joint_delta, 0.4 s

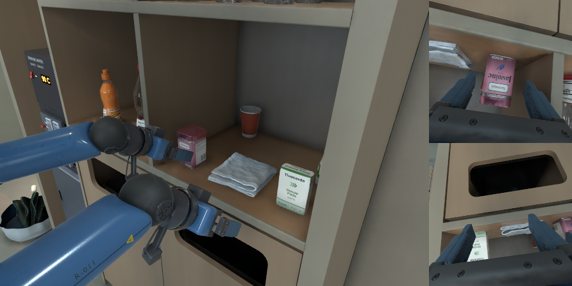R joints 1 -30 124 1 -46 -1, 414 -222 36, 74 -1 -67, 1 100 0, 94. L joints -38 -1 100 -38 -54 46, 545 -5 66, 85 -3 -53, 3 100 0, 84. Torso joints 769. Camera 28 -485 445, 74 50 -45, 57 -82 1

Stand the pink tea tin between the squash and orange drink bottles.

R500500500499500501500 L550571384525571473500
